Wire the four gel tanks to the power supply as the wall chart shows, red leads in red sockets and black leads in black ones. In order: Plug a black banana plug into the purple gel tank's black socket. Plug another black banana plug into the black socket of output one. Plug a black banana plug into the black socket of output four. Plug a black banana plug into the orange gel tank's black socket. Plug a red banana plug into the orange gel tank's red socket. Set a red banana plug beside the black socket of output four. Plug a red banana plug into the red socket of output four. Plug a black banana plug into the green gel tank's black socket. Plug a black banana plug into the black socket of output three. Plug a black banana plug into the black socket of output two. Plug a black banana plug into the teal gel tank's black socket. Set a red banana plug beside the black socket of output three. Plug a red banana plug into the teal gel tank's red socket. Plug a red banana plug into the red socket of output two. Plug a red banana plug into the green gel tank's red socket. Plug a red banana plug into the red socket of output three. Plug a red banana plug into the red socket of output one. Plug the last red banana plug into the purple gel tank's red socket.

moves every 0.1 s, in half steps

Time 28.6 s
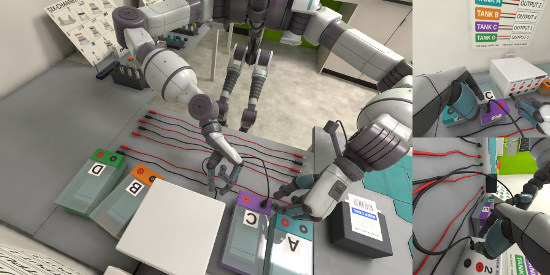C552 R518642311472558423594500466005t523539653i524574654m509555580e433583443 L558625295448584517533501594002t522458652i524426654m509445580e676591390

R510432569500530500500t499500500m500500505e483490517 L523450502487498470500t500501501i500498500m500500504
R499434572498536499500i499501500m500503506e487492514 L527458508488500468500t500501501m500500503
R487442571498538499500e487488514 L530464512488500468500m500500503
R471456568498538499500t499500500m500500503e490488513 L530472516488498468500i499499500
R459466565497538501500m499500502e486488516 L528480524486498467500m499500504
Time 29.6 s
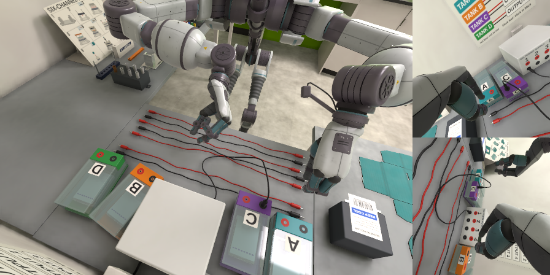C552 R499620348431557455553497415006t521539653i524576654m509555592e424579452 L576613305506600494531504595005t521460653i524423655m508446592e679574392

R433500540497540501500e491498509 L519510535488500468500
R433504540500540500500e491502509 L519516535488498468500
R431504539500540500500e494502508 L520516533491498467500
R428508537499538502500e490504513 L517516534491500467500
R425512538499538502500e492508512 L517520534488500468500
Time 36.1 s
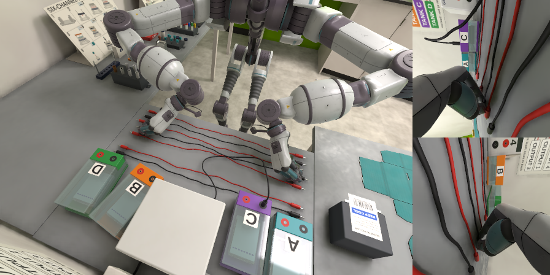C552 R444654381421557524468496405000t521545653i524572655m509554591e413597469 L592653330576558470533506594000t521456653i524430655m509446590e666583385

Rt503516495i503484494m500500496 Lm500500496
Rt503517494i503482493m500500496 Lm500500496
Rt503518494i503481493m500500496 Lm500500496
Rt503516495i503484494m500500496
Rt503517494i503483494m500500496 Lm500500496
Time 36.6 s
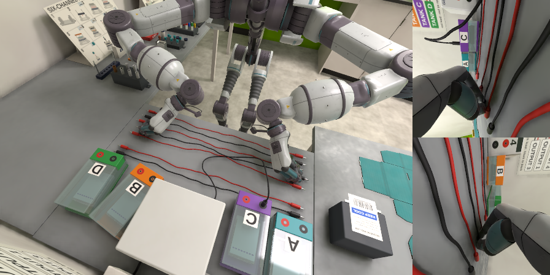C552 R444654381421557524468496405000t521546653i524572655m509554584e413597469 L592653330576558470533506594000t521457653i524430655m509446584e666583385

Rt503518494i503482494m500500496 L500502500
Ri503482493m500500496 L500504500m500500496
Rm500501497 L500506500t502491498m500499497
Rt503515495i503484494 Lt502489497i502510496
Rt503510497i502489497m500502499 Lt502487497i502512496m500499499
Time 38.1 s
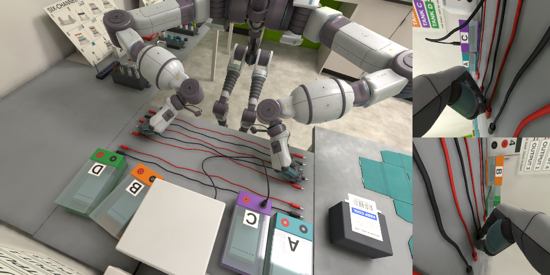C552 R444652381421557524468497405000t522545653i524572655m509556579e413596469 L592652330576558470533506594000t521455653i524430655m509444578e666583385

R502484501 L497484501t502494499i501508498
Lt502494498
Lt502493498
hold
R501500498
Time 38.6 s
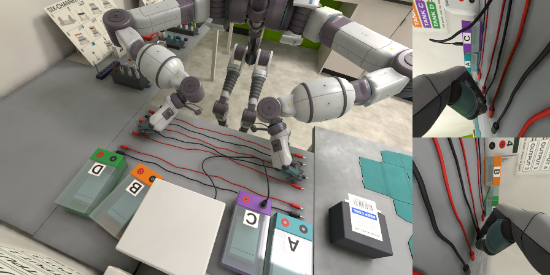C552 R444651381421557524468497405000t522546653i524572655m509556579e413595469 L592651330576558470533506594000t521457653i524430655m509444578e667583385

hold
hold
R502486501 L499484502
R505470504 L497468505e504478502
R510452511 L498454514e507470503
R513444519e497470503 L502446525
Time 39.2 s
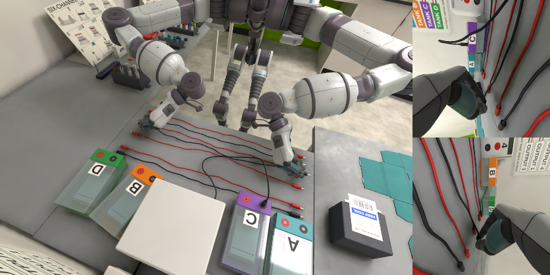C552 R446645382421557524469496405000t522546653i524572655m509556579e413593469 L591645331576558470533506594000t521457653i524430655m509444578e667579386

R516448527 L505448533
R518456533e495474506 L509456537t502491497
R518466537t502509497i501491497e496454505 L509466542t502489497i502510497
R519470540t502511496i502489496e500428500 L509472542t502487496i502512496
R520476542t502513496i502487496e503420499 L510476544t502490497i502510496
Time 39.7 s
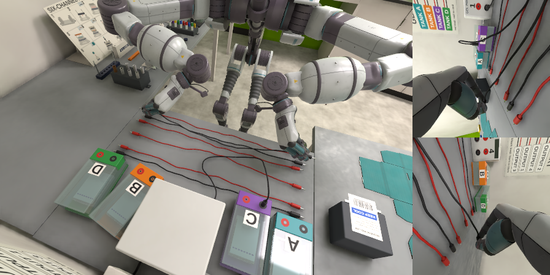C552 R450634391421557523469496405000t522546653i524572655m509556579e412581471 L593634342575558469533507594000t521456653i525430655m509444578e672574388

R521480541t502515495i502485495e504424500 L510480544t502492498i501508497
R521476532t503516494i503484494e511428496 L504476539e501492503
R521472521t503518494i503482494e514432493 L493472530t502490497i502510497e496488498
R521470498e521438483 L475474515t501492498i501507498e472482489
R517466477501502498500e525440479 L459472503501500498500e455466483
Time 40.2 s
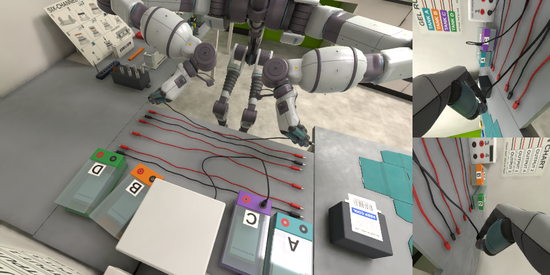C552 R456627398421557523469496405000t522546653i524572655m509556579e415562469 L592627351576558469533507594000t522457653i525430655m509444578e671571388

R508474464499502493500i503482493e522446486 L447480495500506500500e450456484
R502482461497500488500t502512496i502488496e514456498 L446488493499510502500e458456487
R499484464496500485500t502510497i502490497e504476506 L451492493498514504500i502509497e470470493
R499488469495500482500t502513496i502488496e495494511 L454496494497518505500i501508498e486486498
R499490469493500481500t502511497i502490497 L457500493499520506500t502490497i501510497
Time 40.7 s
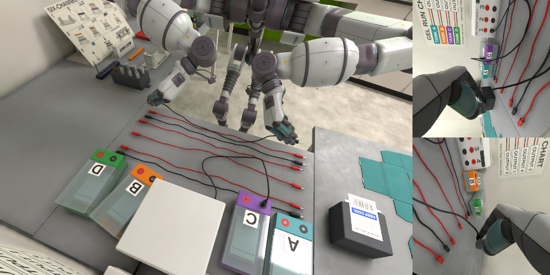C552 R457622389428565523468497405000t522546653i524572655m509556579e418553468 L579623349571559461543508590000t521457653i525430655m509444578e661562385

R497490468492498483500t502509497i501491497 L459500492499520506500t502491497i501509497
R496492470495498482500 L461500493497520505500
R495492469493500481500t502508497i501492497 L461500493497520505500t502490497i502510496
R496492470493500481500 L461500493497520505500t502491497i501508497
R496494471493500481500 L463500494497522505500t502491498e505496503
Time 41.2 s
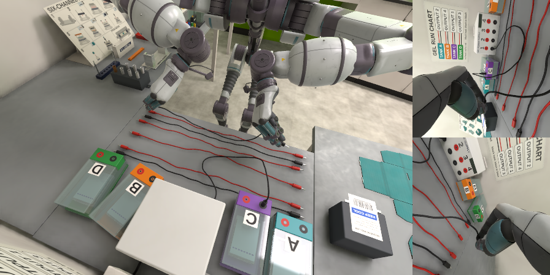C552 R457620380440578519467498406000t522545653i524572655m509556579e415555471 L567623346560561448558512581000t522457653i524430655m509444578e660563384

R496492471493500481500 L465502495497522505500t502489497i502510497e507494503
R496492471493500481500 L466502493497520505500t502488496i502512496e508504502
R496494471493498481500e488520512 L466500493497520505500t502486495i502514495e512520503
R494494471493500481500 L466500493499520506500t502484495i502516494e513520501
R496496471493500481500t501510498 L468502492499520506500t503483494i503518493
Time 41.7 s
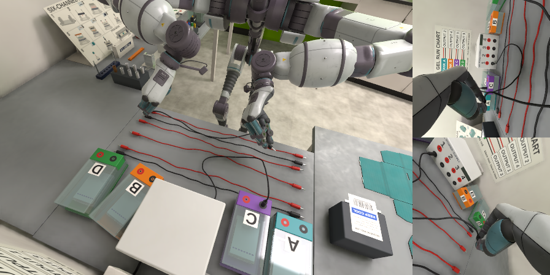C552 R457619372453587514467498406000t522545653i524572655m509556579e413559474 L558623344547562437571516569000t521456652i524430655m509444578e661565385

R496494471493500481500t501509498 L468502492497520505500
R495494473493500481500 L468502492497520505500
R495496473492500479500 L468502494497520505500
R495496473492498479500 L468502494497520505500
R493496472493500481500e493508510 L468502494497520505500e512502503
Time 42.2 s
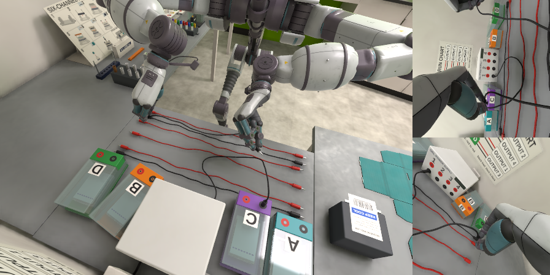C552 R456617364472596508467498406000t522546653i524572655m509556579e411563476 L547624342531562428582521553000t521456652i524430655m509444578e663567385

R493496472493500481500t502511497i502489497e493508510 L470502493497520505500
R496496471493500481500t501508498i501492498e493508510 L471502491497520505500
R495498473493500481500t501509497i501491497 L470504493499520506500
R495496473493500481500t501508497i501492497 L468502492499520506500
R495496473492500479500 L469502490497520505500
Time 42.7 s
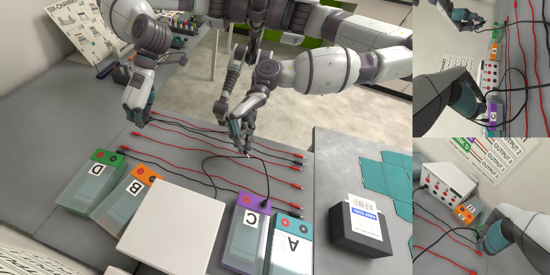C552 R456617356489599503466499406000t522546653i524572655m509556579e410566478 L538624339514562423589526537000t521456652i524430655m509444578e665569386

R495498473492500479500i501492498 L468504492497520505500
R493498472493500481500t501509498i501491498 L468504492497520505500
R494498471493500481500i501492498 L469502490498520504500t503485495i503516494e508504502
R496500471493500481500 L469502490498520504500t503483495i503517494e506504501
R495498473491500481500i501491497 L468504492499520506500e500506500
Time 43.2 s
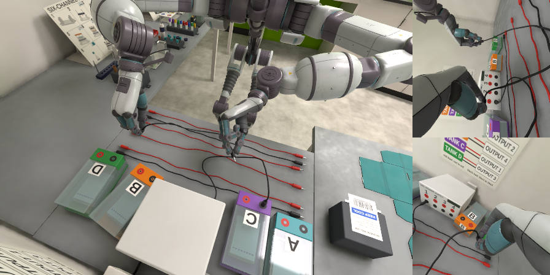C552 R455616348506600498466500406000t522546653i524572655m509556579e409570478 L529625337499560420593529521000t522456652i525430655m509444578e666571386

R495500473493500481500t502509497 L468506492499520506500
R494498471493500481500 L467502491497520505500t503483494
R496500470494500480500i501492497 L467506489497520505500
R496500471493500481500 L466504489497520505500t502486495i502515494
R496500471493500481500 L466504489497520505500t503484495i503517494
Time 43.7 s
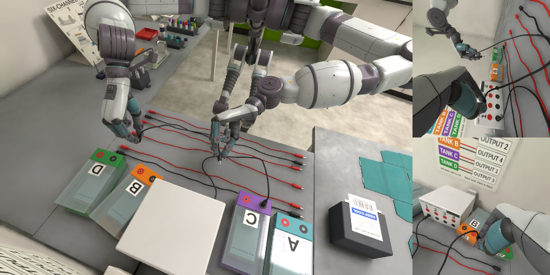C552 R455616340523597492466500406000t522546653i524572655m509556579e409575477 L520626334482558421594534504000t522456653i525430655m509444578e665575385

R496502471493500481500e502510496 L467506489497520505500t503486495i503515494
R496504470493500481500e503510495 L466506489497520505500t503483495i503516494
R496502470493502481500e503520488 L464506488497520505500t503483494i503517493
R496508470493502481500i501491497e503526488 L464510488499520506500t503484495i502515494
R495506467493500481500t501508498i501492498e505522489 L462508487499518506500t502486496i501513495
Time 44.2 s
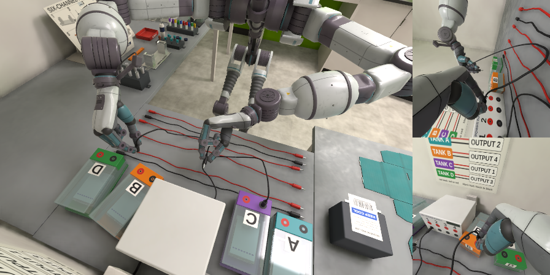C552 R454616332540591487466501406000t522546653i524572655m509556579e410579474 L509628332465556425591538486000t522456653i526431655m509444578e662581383

R498504466492500483500 L461506484497518505500t502488496i501511496
R499512469494500484500 L461514484498518504500t502493498i501507498
R502520468496500485500 L458520481498516504500t502491497i501509497
R506530468496500489500 L456526480498510504500t502492498i501507498
R511534476496502494500 L465530480499504502500t502491497i501509497
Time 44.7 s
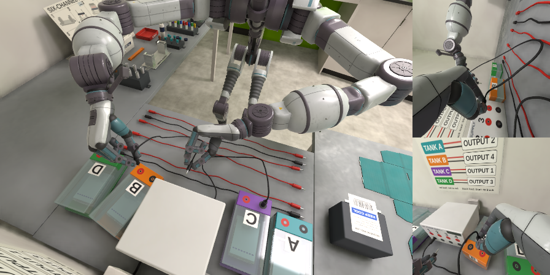C552 R455620322553583483467502406000t522546653i524572655m509556579e413586469 L496632326452553430587541471000t522456653i524430655m509444578e654590380

R510532487 L475530482t502493498i501507498
R506518496 L489516490
hold
R502498501
hold
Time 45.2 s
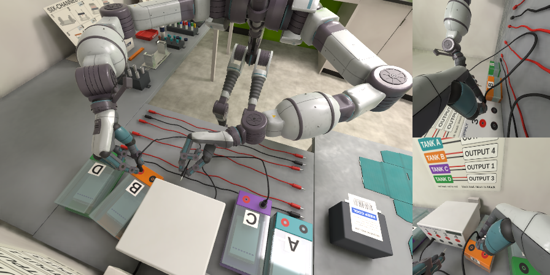C552 R457624320554582481466501406000t522546653i524572655m509556579e413588468 L493636324451553431586541470000t522456653i524430655m509444578e650594380

hold
L490516493500504500500
R502500501 L481530489500506500500
R513506495503498499500 L477536487500506500500t501492498i501509497
R527512490505498498500e511496481 L478534485i501508497
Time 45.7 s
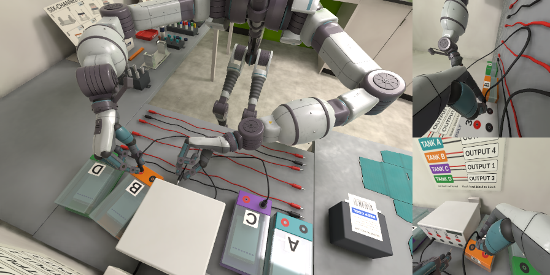C552 R458625320554582482466502406000t522546653i524572655m509556579e414589467 L490641322449553432585541467000t522457653i524430655m509444578e647599379

R532516488 L480530486499502502500
R527516490 L484524486i501507498
R520516496 L488516488
R510512498 L493508492
hold
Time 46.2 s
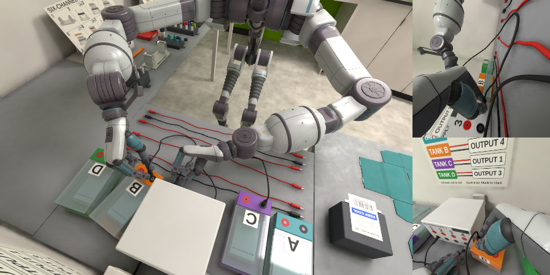C552 R464629318555582484467503406000t522546653i524572655m509556579e416589464 L486647319448552433585541467000t522456653i524430655m509444578e642606379

hold
L500500500
hold
R500500500
R500504500 L499498497500498500500
R500508500497498501500 L498498495
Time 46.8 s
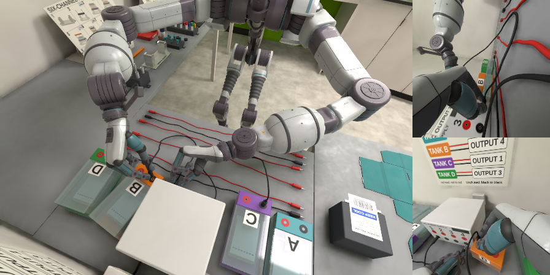C552 R464629318555582483467503406000t522546653i524572655m509556579e416589464 L486647318448552432585541467000t522456653i524430655m509444578e642606379

R500508500 L497500492499498497500
R500506500 L497502492
R500504500 L498500495500500500500
R502504501 L499500497
R502504501 L499500497
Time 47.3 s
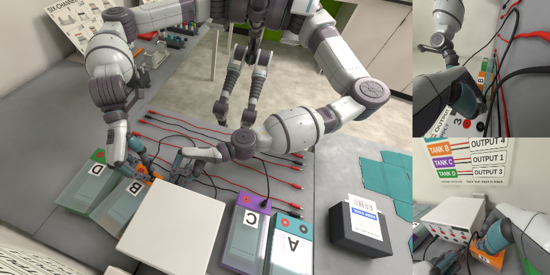C552 R464631318555582483467502405000t522546653i524572655m509556579e416590464 L485647317449552432585541468000t522456653i524430655m509444578e641605379

R500504500 L499500497
R500504500 L499500497
R500504500 L499500497
hold
Rt502509497i501491497
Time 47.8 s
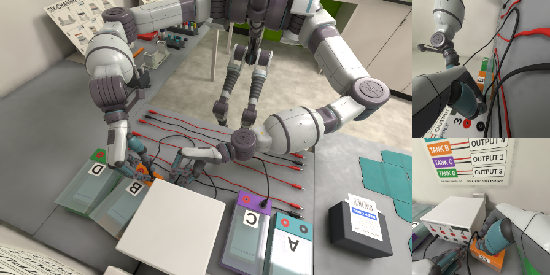C552 R464631318555582483467502405000t522546653i524572655m509556579e416591464 L485647316449552432585541467000t522456653i524430655m509444578e640605379

Rt503511496i502489496
Rt503513496i502487496
Rt502512496i502488496
R500504500t502510497i502491497 L497500497t501491498i502510497
R500506500t502512496i502489496 Lt500493498i501508497
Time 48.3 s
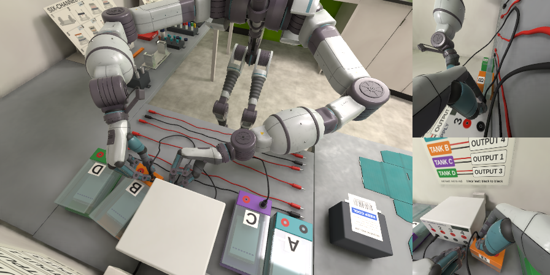C552 R464632318555582483467502405000t522546653i525572655m509556579e416591464 L485646316449552432585541467000t522456653i525430655m509444578e640605379

R501508498t502514496i502487496 L498502495t501491497i502510496
Rt502515495i502485495 Lt501489496i502511496
Rt502517494i502483494 L498502495t501487496i502513496
Ri503482493 L498502495t501485495i502514495
Rt502517494 L497502492t501483495i502516494
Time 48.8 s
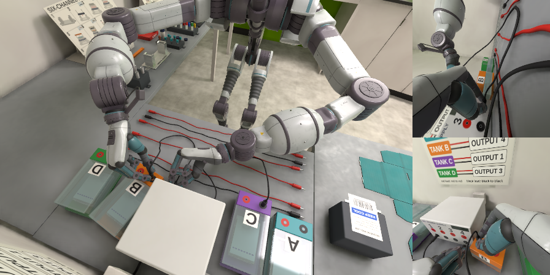C552 R464632318555582483467502405000t522546653i524571655m509556579e416591464 L485647316449552432585541467000t522456653i525431655m509444578e640605379

R500506500 Li503517493
L497502492t501483494
L498502490
hold
hold
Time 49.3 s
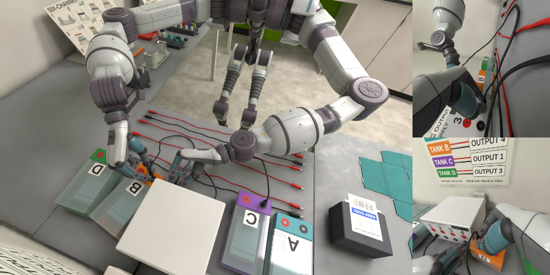C552 R464632318555582483467502405000t522546653i525571655m509556579e416591464 L485647315449552432585541467000t522456652i525431654m509444578e639605378

hold
hold
R501508498
R501510498
R500510500
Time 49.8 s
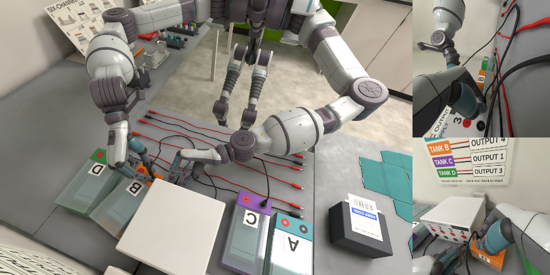C552 R464632318555582483467502405000t522546653i525571655m509556579e416591464 L485647315449552432585541467000t522456652i525431654m509444578e639605378

R500512500
hold
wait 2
R501512498
hold
hold
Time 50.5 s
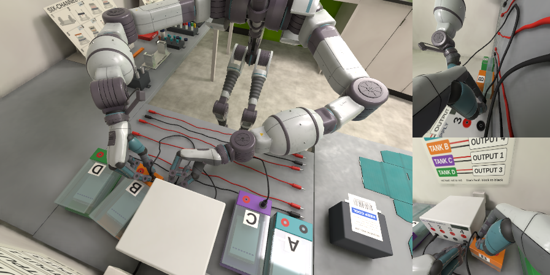C552 R464633318555582483467502405000t522546653i525571655m509556579e416592464 L484647315449552432585541467000t522456652i525431654m509444578e639605378

hold
hold
hold
hold
R501508498
R501510498
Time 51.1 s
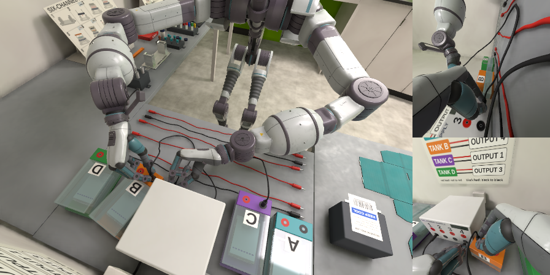C552 R464633318555582483467502405000t522546653i525571655m509556579e416592464 L485647315449552432585541467000t522456652i525431654m509444578e639605378

R500512500
hold
R501512498
hold
hold
R503504499t502513496i502487496 L500502500t501487496i502513496
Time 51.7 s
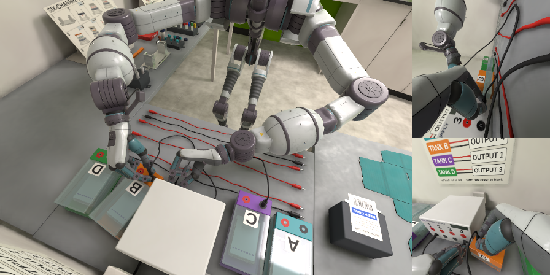C552 R464633318555582483467502405000t522546653i525571655m509556579e416592464 L485647315449552432585541467000t522456652i525431654m509444578e639605378

R503498499t501505499i501496499 Lt500496499i500504499
R503496497t500499500i500500499 L499504502500498500500t500501500i500500499
R505496498i500500499e501490498 L499506502i500500499
R506498496497500501500t501499500i500500499 L499506502500498500500t500501500i500500499
R506498496t501500500i500501500 L500506504500498500500i500499500
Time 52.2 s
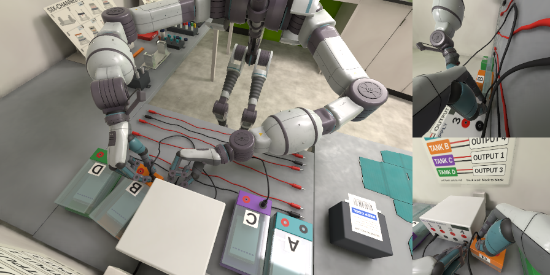C552 R464633318554582482467501405001t521544653i525573654m509556579e416591464 L484647315450552431586541469001t521458653i524429654m509444578e639606379

R505500498t501499499i500502500 L498506504500498500500t501501500
hold
hold
Rt501500500
Rt500499500i499502500m500498514 Lt501500499
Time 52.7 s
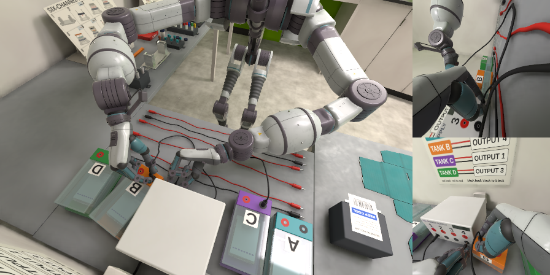C552 R465633317554582482467501405003t522542653i525575654m509556579e416591464 L484648316451552431586541470003t522459653i524428654m509444578e639607379

Rt500507498i500494498m500498512 Lt500496499i500503499m500501514
Rt501518494i502483494m500499506 Lt501486496i502512496m500501511
Rt503530488i505471488m500500497 Lt501483495i503516494m500500503
Rt504534485i506468485 Lm500500496
Rm500500496
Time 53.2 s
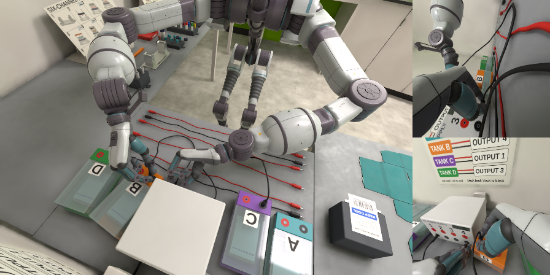C552 R465633317554582482467501405000t522545652i524572653m509554587e416591464 L484648315451552431586541470000t522457652i525429654m509445586e639607379

R500502500m500500496 L501500498m500500496
R500506500m500500496 L500500496
R500512500t505533485m500500496 L497500492m500500496
R500520500 L495500487t502484495i502516494m500500497
R501530498500500500500m500501497 L494500480t502480493i503520492m500499497
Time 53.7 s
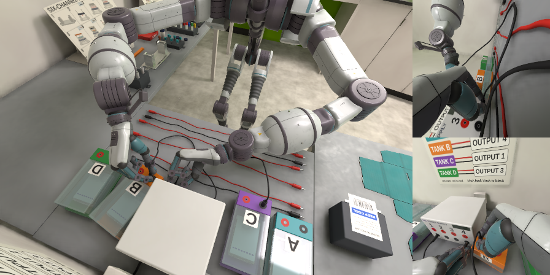C552 R465633318554582482467501405000t522546652i525572653m509554581e416592464 L484648315450552431586541469000t522457652i525430654m509445581e638607379

R501538498 L492502474t502476491i504523490
R501542498 L492504474t502472489i505526488
R499546497 L491504472t502469487i505529486
R502540496 Lt503465485i506533484
Li506532484
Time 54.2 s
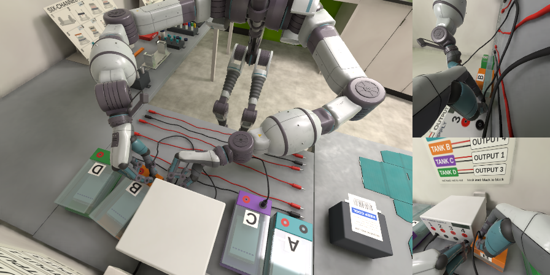C552 R465635318555581480467499406000t523546651i525572653m509555579e416593464 L484647313450553431586541469000t524457652i525431653m509444579e637606378

L492506479
hold
R502536496t502525490i504475490 L494506480t501472489i504524489
R500526496t501509497i501491497 L497506488t500490497i501509497
R502512496t499500500i499500500 L497508497t499500500i499500500
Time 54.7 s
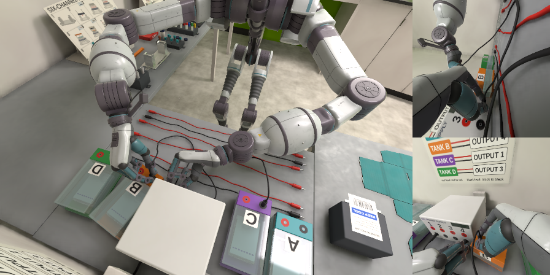C552 R465635318555582480467499406000t524546652i529572654m509555579e416593464 L484647313450553431586541469000t525457652i528431654m509444579e637606378

R502502496t499500500i497500500 L499508502t499501500i497500500
R499496497e500490500 L502506505i499500500
R496490498t500502499e499488502 L503502508t501501500i500500499
R493484501i499499499e497488505 L508494512
R487474505t500504499 L514482517
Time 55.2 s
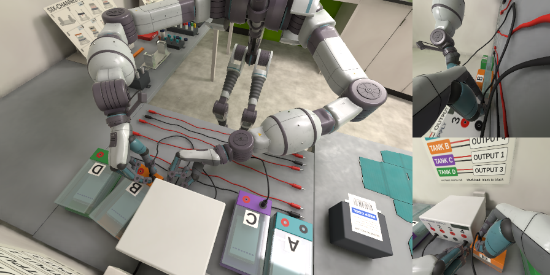C552 R464633318554582482467501405001t523543652i525573654m509555579e416591464 L484647315451552431586541469003t524460653i525428654m509444579e639606379

R481464507501500503500t500504499 L521470525
R481454509504500511500t499496501i499504501m499499514 L528458535500498500500t499500500i499499500m500500502
R478448510506502520500t499499501i499502501m499499513 L535446543501494498500i499497501m500501506e544430500
R477446511508502530500t500505499i501495499m500500507 L544436549502486496500t498500500i499496501m500503507e539404501
R477452516511500534500t499497501i499502501m500501503 L554428549503476493500i499497501m500501508e540388505
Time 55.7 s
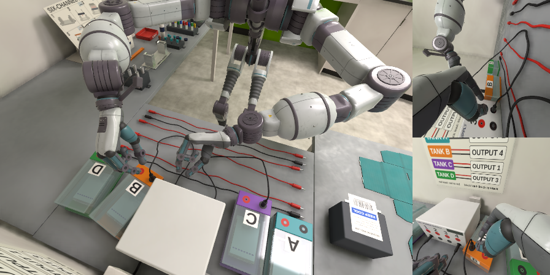C552 R458622320542589485466500406000t522545652i524573654m508554591e415582465 L493635325455553428588540474003t523460653i524426654m509446584e649591379

R477456520513500535500i499503501 L564428543504470491500t499501501i500498501m500499505e537388511
R476466524512502536500 L573434532503468488500m500499505e534394516
R477474527510502535500m500500501e503470497 L581440515503466488500t499500500i500499500e535408520
R477484531512500536500e503456503 L588446501505464489500m499500503e535424520
R476494533512500536500e505450504 L590454487505462489500e531432523
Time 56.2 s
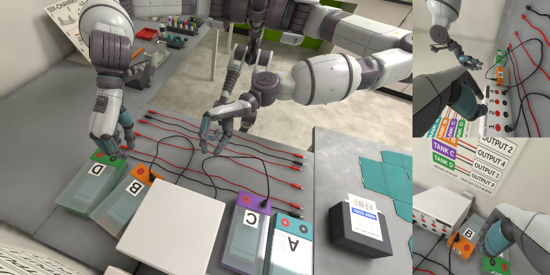C552 R450614328511599494466498406005t521540653i524576655m508554593e416570465 L515618332482558420594533503005t522460653i524424655m509446591e660567384

R480494533510502535500 L590458478503462488500
R481506535513502535500 L590466471504462486500m500500501
R481512535513502535500 L589470464506462487500e520462518
R484514534513500535500 L589476460503460488500e515462516
R484516534513500535500 L590480458503460488500e509468513
